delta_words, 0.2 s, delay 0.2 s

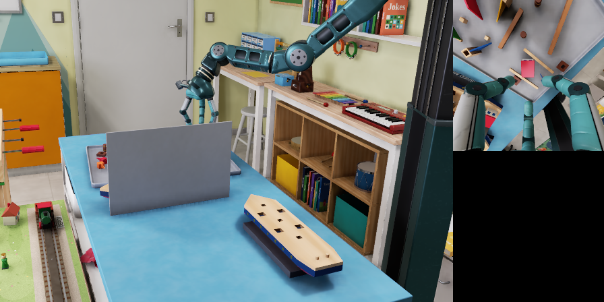R -74 470 1585, 0 100 0, 90 0 44, 55, tips 0 -36 153, 31 18 152, -31 18 152. Base. Camera 624, 1 34 94, 100 -3 0

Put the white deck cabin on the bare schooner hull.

R down 24 tipaway 0 open 1t500500500i500500500m500500500
